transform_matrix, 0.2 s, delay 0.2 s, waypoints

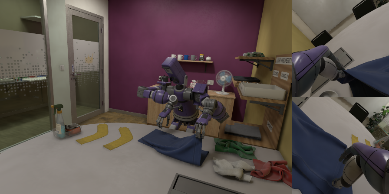R 493 33 89, 0 0 -100, 94 -33 0, 56, tips 15 12 124, 21 82 125, 4 82 125, -13 83 122. L 695 347 168, 21 -2 -98, -98 5 -21, 0, tips 15 -40 125, 22 -52 126, 6 -50 126, -13 -47 122. Base. Camera 1703 565 617, -84 -49 -22, -52 86 4
right matrix: 0.332 0.943 -0.003 0.493 0.943 -0.332 -0.002 0.033 -0.003 -0.002 -1.000 0.089; gripper: 0.056; thumb: 0.015 0.012 0.124; index: 0.021 0.082 0.125; middle: 0.004 0.082 0.125; ring: -0.013 0.083 0.122
left matrix: -0.050 -0.976 0.210 0.695 -0.999 0.047 -0.016 0.347 0.006 -0.211 -0.978 0.168; gripper: 0.000; thumb: 0.015 -0.040 0.125; index: 0.022 -0.052 0.126; middle: 0.006 -0.050 0.126; ring: -0.013 -0.047 0.122
base: 0.000 0.000 0.000

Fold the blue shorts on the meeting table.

right matrix: 0.365 0.931 -0.003 0.477 0.931 -0.365 -0.002 0.038 -0.003 -0.002 -1.000 0.042; thumb: 0.015 0.011 0.124; index: 0.021 0.083 0.125; middle: 0.004 0.083 0.125
left matrix: -0.050 -0.978 0.203 0.695 -0.999 0.049 -0.008 0.347 -0.002 -0.203 -0.979 0.168; thumb: 0.021 -0.081 0.100; index: 0.019 -0.026 0.113; middle: 0.005 -0.037 0.118; ring: -0.013 -0.048 0.122
base: 0.001 0.000 -0.001
